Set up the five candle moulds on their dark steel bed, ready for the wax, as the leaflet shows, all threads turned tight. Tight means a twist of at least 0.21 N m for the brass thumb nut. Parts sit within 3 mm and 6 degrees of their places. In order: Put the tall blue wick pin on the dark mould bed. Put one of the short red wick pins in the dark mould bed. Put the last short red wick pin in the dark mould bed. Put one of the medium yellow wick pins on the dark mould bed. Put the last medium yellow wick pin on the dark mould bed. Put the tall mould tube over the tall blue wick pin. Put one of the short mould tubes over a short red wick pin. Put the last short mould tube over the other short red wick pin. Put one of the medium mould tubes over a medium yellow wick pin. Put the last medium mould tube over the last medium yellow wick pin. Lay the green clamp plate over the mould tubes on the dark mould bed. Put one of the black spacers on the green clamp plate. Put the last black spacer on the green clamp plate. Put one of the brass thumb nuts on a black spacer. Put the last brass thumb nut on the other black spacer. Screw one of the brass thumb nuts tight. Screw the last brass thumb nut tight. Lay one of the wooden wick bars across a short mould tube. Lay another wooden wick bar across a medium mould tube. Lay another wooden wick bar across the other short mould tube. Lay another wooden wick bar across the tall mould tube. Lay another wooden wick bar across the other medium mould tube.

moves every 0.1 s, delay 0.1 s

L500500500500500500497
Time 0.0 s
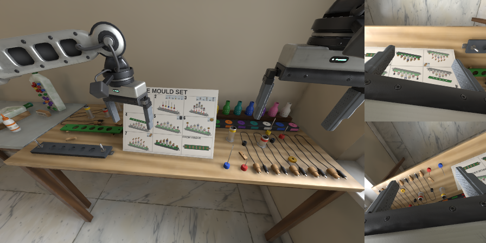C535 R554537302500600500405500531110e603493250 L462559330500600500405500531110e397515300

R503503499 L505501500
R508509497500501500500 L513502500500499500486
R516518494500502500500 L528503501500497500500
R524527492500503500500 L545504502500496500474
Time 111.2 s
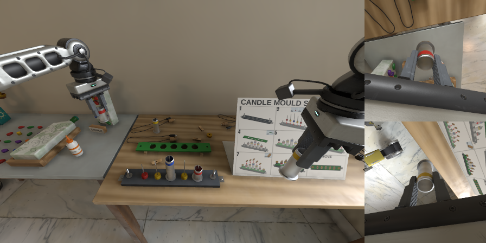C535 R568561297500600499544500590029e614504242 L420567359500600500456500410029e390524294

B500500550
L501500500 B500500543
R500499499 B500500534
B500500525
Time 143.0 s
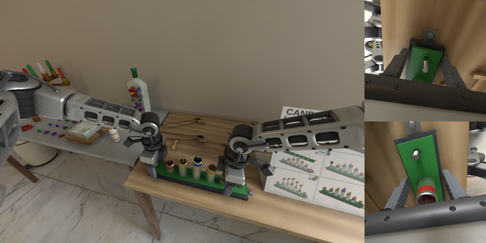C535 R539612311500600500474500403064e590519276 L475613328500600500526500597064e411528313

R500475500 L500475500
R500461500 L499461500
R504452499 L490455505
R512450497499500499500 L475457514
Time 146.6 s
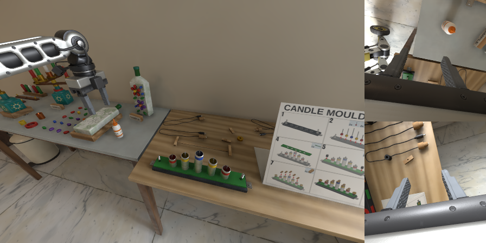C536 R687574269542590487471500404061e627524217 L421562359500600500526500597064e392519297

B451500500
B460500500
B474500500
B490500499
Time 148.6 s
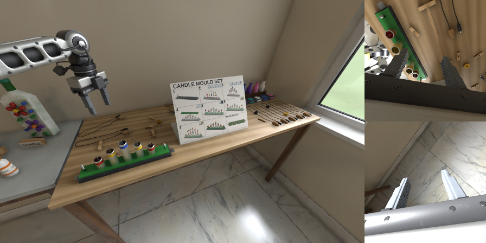C535 R687574269542590488471500404061e627524217 L422562359500600500526500597064e389519292

B500500447
R500500501 B500500455
R500500501 L499500500 B500500465
R499500501 B500500476
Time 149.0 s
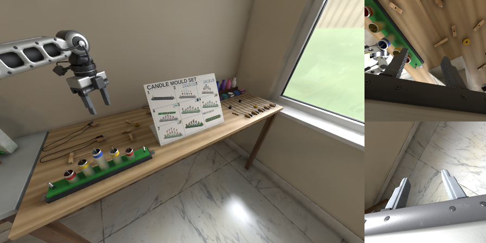C535 R687574269542590488471500404061e627524214 L422562359500600500526500597064e391519295

R499499501 B500500486
R499499502 L498500499 B501500495
B507500500
L500500500 B517500501
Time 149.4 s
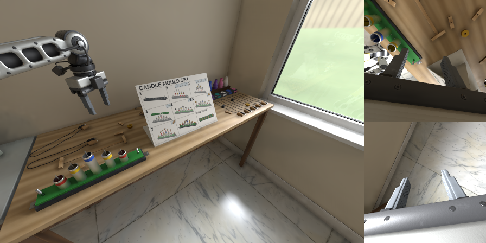C535 R687573270542590488471500404061e627524214 L421562359500600500526500597064e391519295

B528500500
R501502501 B538500500
B546500500
B553500500
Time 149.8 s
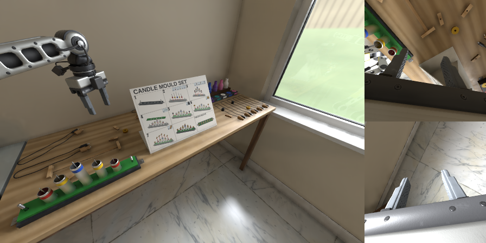C535 R687574270542590488471500404061e626524212 L421562359500600500526500597064e390519292

B558500500
B562500501
B565500501
B566500500
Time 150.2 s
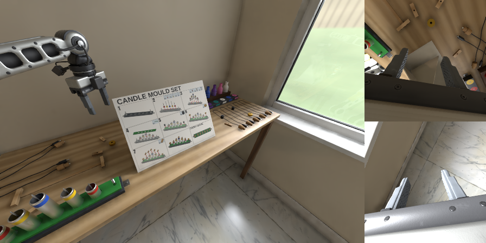C535 R687574269542590487471500404061e627524215 L421562359500600500526500597064e391519295

B565500500
B563500500
B559500501
B554500501
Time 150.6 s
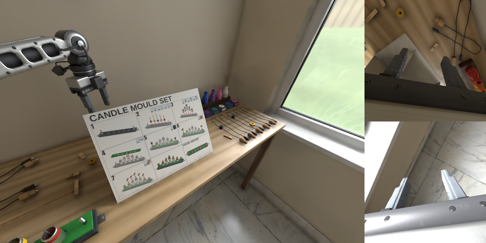C535 R687574269542590487471500404061e626524211 L421562359500600500526500597064e390519291

B548500500
B540500500
B530500500
B521500500
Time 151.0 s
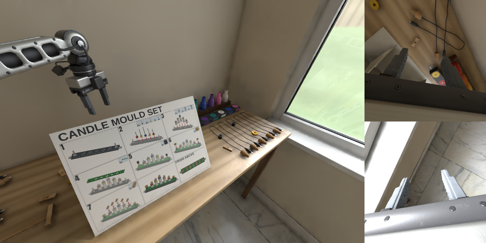C536 R687574269542590487471500404061e626524213 L421562359500600500526500597064e390519293

B511500500
B503500503
B499500510
B499500520
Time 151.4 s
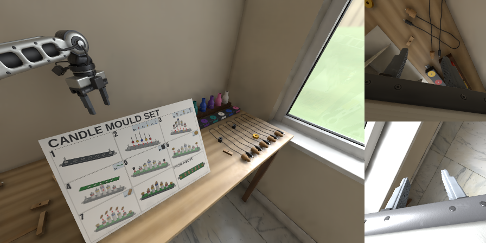C535 R687574269542590487471500404061e627524214 L421562359500600500526500597064e391519295

L499501500 B500500530
R500500502 B501500540
L499500500 B501500549
R499499501 L499500500 B500500557
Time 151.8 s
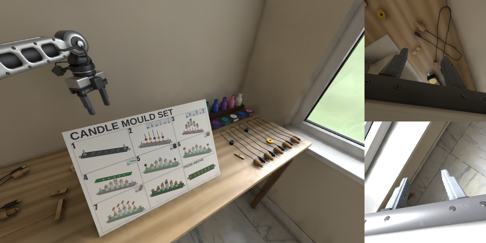C535 R687574270542590487471500404061e627524212 L421562359500600500526500597064e392519296

R499499501 B500500563
B500500569
L500500500 B500500573
B500500576
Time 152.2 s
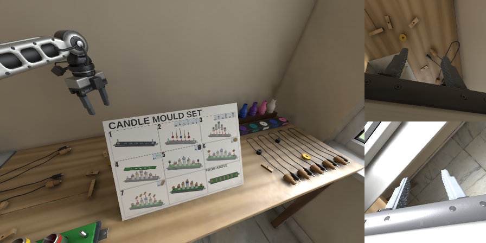C535 R687574270542590487471500404061e626524211 L421562359500600500526500597064e393519297

R500500500 B500500578
L499500500 B500500578
B500500577
B500500574
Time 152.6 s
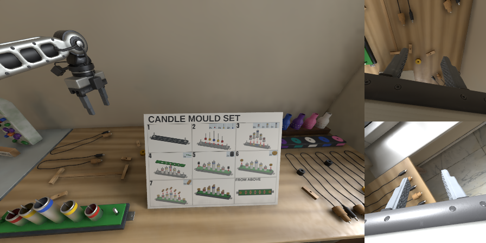C535 R687574270542590487470500404061e626524211 L420562359500600500526500597064e393519297

B500500569
L501500500 B500500564
B500500558
B500500550
